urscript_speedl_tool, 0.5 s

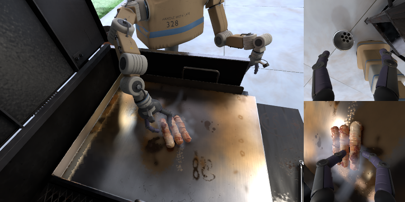R 10 583 416, 43 90 -12, -89 40 -21, 40, tips 0 -29 147, 0 28 147. L 561 695 862, 0 100 0, -88 0 -48, 126, tips 0 75 146, 0 -74 147. Camera 806, -5 71 70, 100 6 0

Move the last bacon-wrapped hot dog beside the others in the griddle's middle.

speedl(in_tool([-0.046, -0.055, -0.192, 0.02, 0.00, 0.01]), a=5) # right
rq_move(8) # right
set_thumb([0.000, -0.085, 0.000]) # right
set_index([0.000, 0.086, -0.001]) # right
speedl(in_tool([-0.001, 0.000, -0.001, 0.00, 0.00, 0.00]), a=5) # left
rq_move(0) # left
set_thumb([0.000, 0.000, 0.000]) # left
set_index([0.000, 0.000, 0.000]) # left
